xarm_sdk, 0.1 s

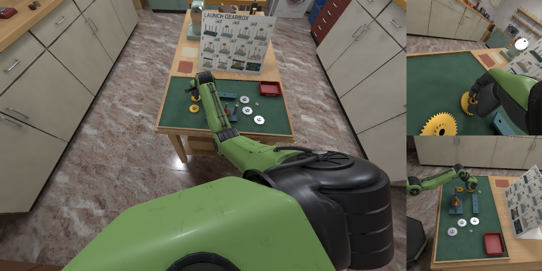R 667 -138 31, 0 0 -100, 100 5 0, 16, tips 14 31 124, 24 61 125, 6 62 125, -10 43 56. Base. Camera 110 -18 639, 43 -13 -89, -29 -96 0
arm.set_servo_cartesian([667.3, -137.9, 31.5, 179.9, 0.1, 92.7])
arm.set_gripper_position(140)
arm.move_thumb(14.2, 30.7, 124.1)
arm.move_index(24.2, 60.8, 125.3)
arm.move_middle(5.7, 62.1, 124.9)
arm.move_ring(-9.9, 43.2, 56.1)
base.move(0.0, 0.0, 0.0)

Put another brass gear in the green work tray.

arm.set_servo_cartesian([667.1, -138.1, 31.2, 180.0, 0.2, 92.7])
arm.set_gripper_position(191)
arm.move_thumb(14.3, 28.3, 124.2)
arm.move_index(24.2, 64.8, 125.3)
arm.move_middle(5.7, 65.3, 125.0)
arm.move_ring(-9.9, 42.8, 56.1)
